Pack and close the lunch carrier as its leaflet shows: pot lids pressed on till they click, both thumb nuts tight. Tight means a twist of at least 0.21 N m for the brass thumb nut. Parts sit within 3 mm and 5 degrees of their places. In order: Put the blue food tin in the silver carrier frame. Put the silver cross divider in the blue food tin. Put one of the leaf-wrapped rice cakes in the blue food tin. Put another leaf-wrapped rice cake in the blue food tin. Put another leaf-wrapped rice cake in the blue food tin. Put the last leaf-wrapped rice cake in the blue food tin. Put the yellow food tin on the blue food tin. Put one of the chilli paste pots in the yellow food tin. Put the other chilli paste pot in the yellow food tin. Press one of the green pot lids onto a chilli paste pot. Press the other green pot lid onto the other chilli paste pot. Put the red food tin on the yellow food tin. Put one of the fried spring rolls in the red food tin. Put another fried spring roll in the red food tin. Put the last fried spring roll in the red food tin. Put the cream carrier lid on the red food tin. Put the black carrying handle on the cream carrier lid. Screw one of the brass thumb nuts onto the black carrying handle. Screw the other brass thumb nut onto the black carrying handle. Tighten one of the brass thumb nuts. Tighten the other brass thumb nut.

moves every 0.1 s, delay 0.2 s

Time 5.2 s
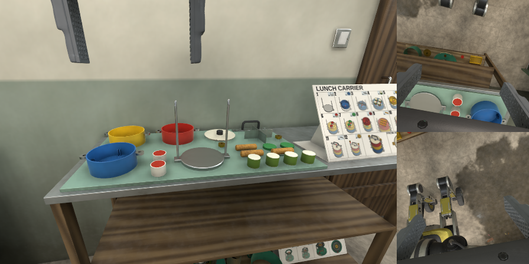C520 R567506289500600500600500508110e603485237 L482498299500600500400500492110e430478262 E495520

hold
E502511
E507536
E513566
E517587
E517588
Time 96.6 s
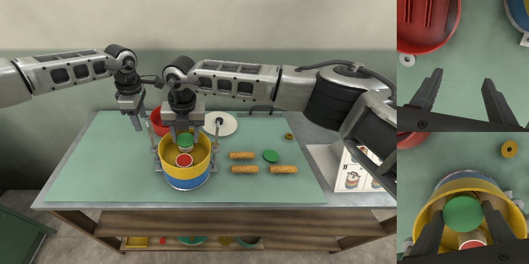C547 R488601337500600500600500499053e553539305 L449601357500600500499500400055e409534298 E500546

hold
hold
R500498500
R500491500
R500490500
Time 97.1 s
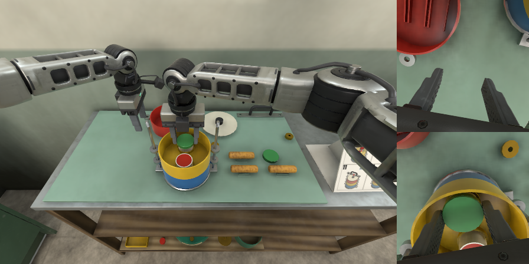C547 R488601336500600500600500499053e553539305 L449601357500600500499500400055e409534298 E500546

R500494500
hold
hold
hold
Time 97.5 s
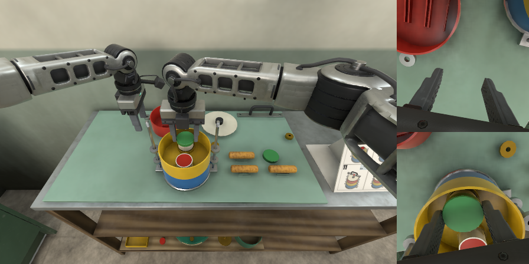C547 R488598337500600500600500499053e553538305 L449601357500600500499500400055e409534298 E500546

R500502499
R500505499
R501507500
R501506500
R500504500
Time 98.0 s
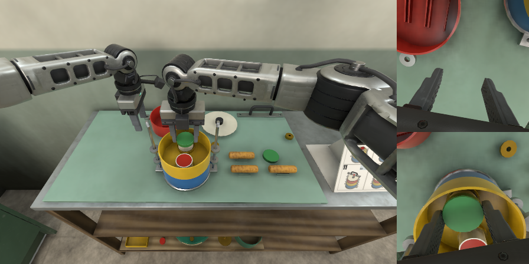C547 R488600336500600500600500499053e553539305 L449601357500600500499500400055e409534298 E500546

hold
hold
R500500500
R500500500500499500514
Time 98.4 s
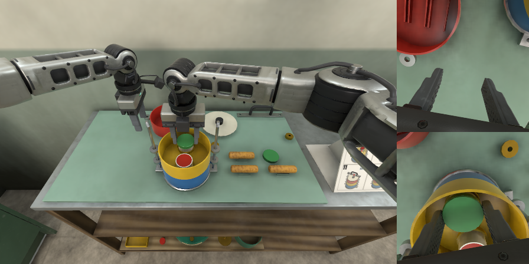C547 R488601336500600500600500499053e553539305 L449601357500600500499500400055e409534298 E500546

hold
hold
hold
R500498500
R500486500
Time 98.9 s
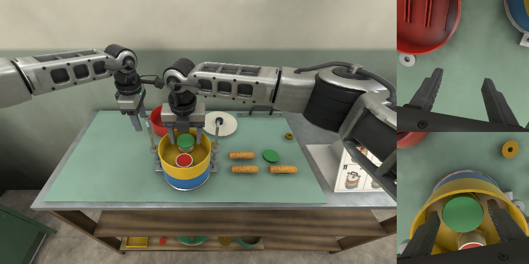C547 R488601336500600500600500500067e553539305 L449601357500600500499500400055e409534298 E500546

R501473501500501500500
R508465504500502500500
R517466508500503500500
R531481513500506500500
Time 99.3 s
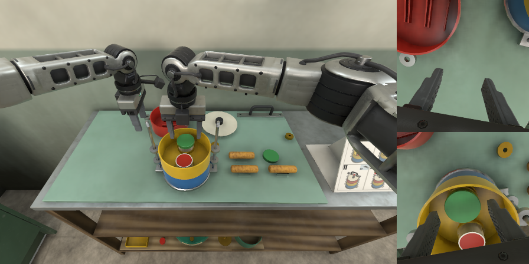C547 R489591337500600500600500498067e554534305 L449601357500600500499500400055e409534298 E500546

R542500518500509500500
R548512518499510500500
R548516516499510500500
R549517513500510500500
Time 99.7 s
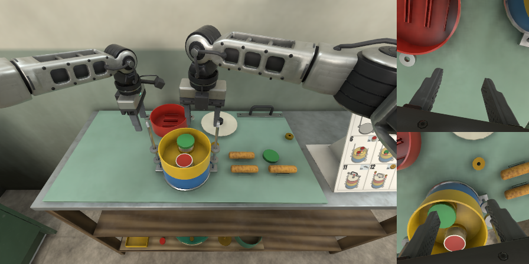C547 R506589344500600500599500487067e566533304 L449601357500600500499500400055e409534298 E500546

R550518509501510500500
R551518504500510499500
R550517499500510499500
R550517494500510500500
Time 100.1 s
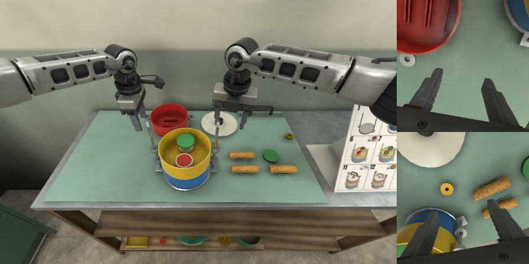C547 R530597348500600500595500470067e581536300 L449601357500600500499500400055e409534298 E500546

R550517491500510500500
R549517488500510500500
R547515486500510500500
R539513487500508500500
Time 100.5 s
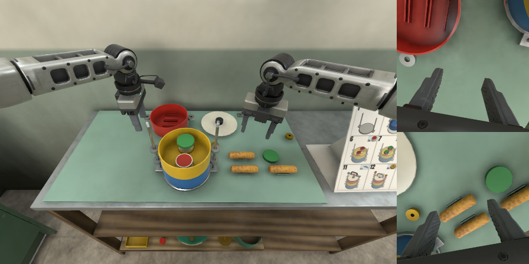C547 R549604344500600500591500458067e597539291 L449601357500600500499500400055e409534298 E500546

R528509490500506500500
R515505495
hold
hold
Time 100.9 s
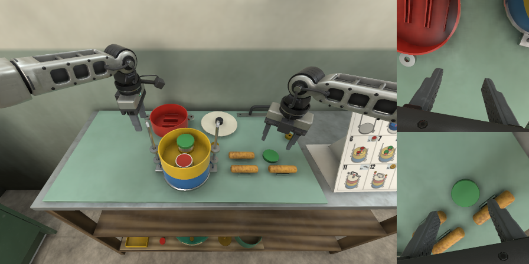C547 R562608340500600500586501450067e605540283 L449601357500600500499500400055e409534298 E500546

R500500500
R500502500500500500508
R500512500
R499524500
R500532500
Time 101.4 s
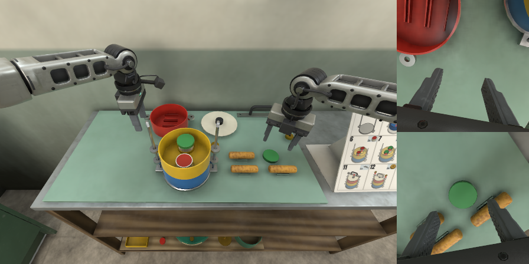C547 R562609340500600500586501450075e605541283 L449601357500600500499500400055e409534298 E500546

R500533500
R500527499e494508504
R500518500
R500508501
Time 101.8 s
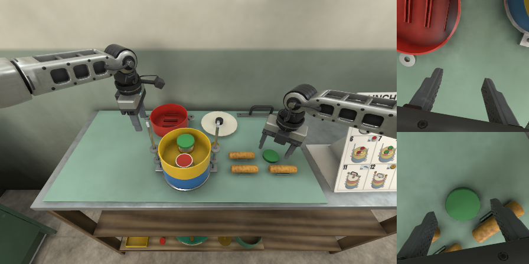C547 R562622340500600500586500450075e603546284 L449601357500600500499500400055e409534298 E500546

R500503499
hold
R500500500
R500500500500500500460 L500500500500500500477
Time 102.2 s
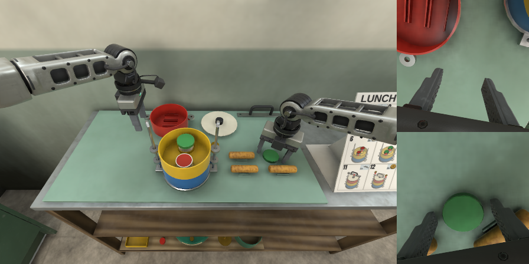C547 R562625340500600500586500450075e602546284 L449601357500600500499500400055e409534298 E500546

R500500500500500500460
R500500500500500500460
R500500500500500500490
R500500500500500500490
